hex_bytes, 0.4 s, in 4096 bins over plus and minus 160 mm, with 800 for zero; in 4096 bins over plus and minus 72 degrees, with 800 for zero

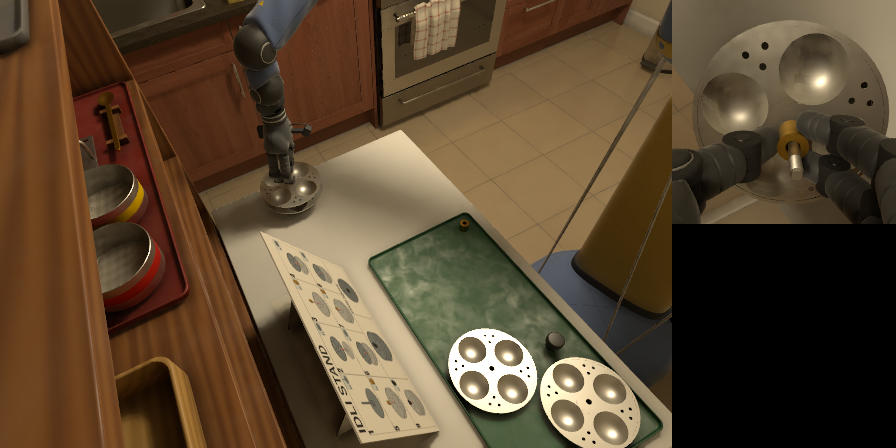R -224 811 815, -3 100 -1, -14 -1 -99, 8, tips 0 -14 176, 15 18 178, -15 15 178. Camera 912, -9 79 61, 99 11 0

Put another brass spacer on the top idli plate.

81080087C800800800FFF800800800800800800800800800
